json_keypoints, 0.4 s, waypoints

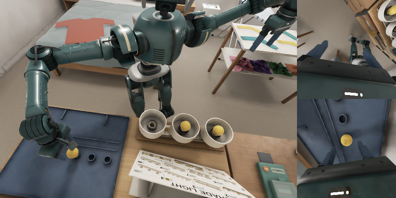R 323 -580 133, 0 1 -100, 84 -55 -1, 68. L 351 332 401, 0 0 -100, 0 -100 0, 110. Base. Camera 609 -397 736, -50 31 -81, 45 89 7
{"right": {"points": [323.9, -580.9, 252.6, 286.8, -556.2, 132.9, 360.0, -604.3, 132.3]}, "left": {"points": [350.6, 331.6, 521.5, 350.7, 266.5, 401.5, 350.6, 396.5, 401.4]}, "base": [0.0, 0.0, 0.000]}

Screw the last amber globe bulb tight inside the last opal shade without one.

{"right": {"points": [321.9, -582.4, 185.2, 285.1, -558.1, 65.3, 358.3, -606.2, 65.1]}, "left": {"points": [350.4, 331.6, 521.2, 350.6, 266.6, 401.3, 350.4, 396.6, 401.2]}}
